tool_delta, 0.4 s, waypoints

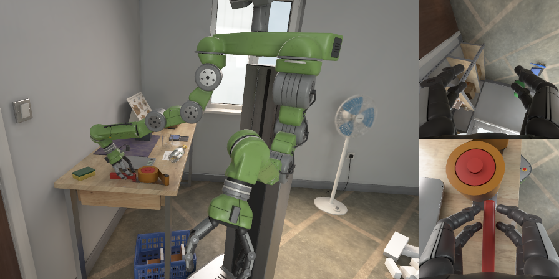R -382 614 1157, 52 85 5, 10 -1 -99, 26, tips 19 -21 146, 18 21 146, -18 20 146, -18 -22 146. L 36 414 396, -24 87 -43, 97 24 -4, 89, tips 18 53 147, 18 -52 147, -18 -52 147, -18 52 147. Base. Camera 657, 2 33 95, 100 -6 0

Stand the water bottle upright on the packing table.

R509500457500500500516t500493500i500508501m500509500r500492500 L550469508487505551505t500503500i500497500m500497500r500503500 B500500500
